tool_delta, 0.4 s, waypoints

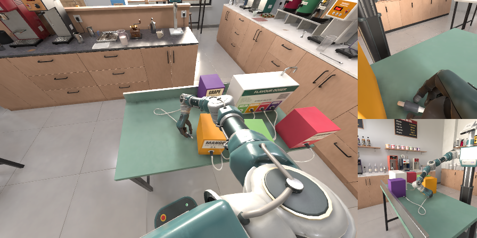R 62 676 391, 43 80 -42, -74 4 -68, 11, tips 15 28 124, 16 65 126, 6 43 74, -10 40 66, -21 39 60. Base. Camera 690, 0 80 61, 100 0 0

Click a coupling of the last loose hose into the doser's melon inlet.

R499500502500500500489t501516496i502483495m500500497r500500497l500500497 B500500500
